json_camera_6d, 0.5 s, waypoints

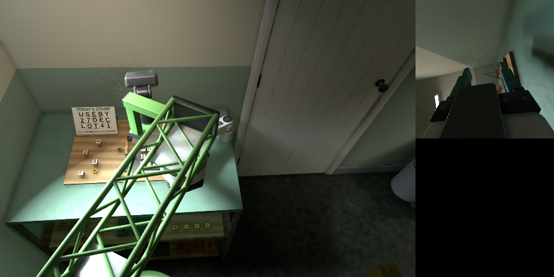R -96 -124 1577, -85 -42 33, -3 65 76, 66. Base. Camera 1266, 6 -61 -79
{"arm": {"position": [-0.096, -0.124, 1.577], "rotation": [0.534, -0.630, 0.565, -0.034, 0.651, 0.758], "gripper": 0.066}, "base": [0.000, 0.000, 0.000]}

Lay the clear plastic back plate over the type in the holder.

{"arm": {"position": [-0.115, -0.105, 1.570], "rotation": [0.282, -0.738, 0.613, -0.034, 0.631, 0.775], "gripper": 0.066}, "base": [0.000, 0.000, 0.000]}
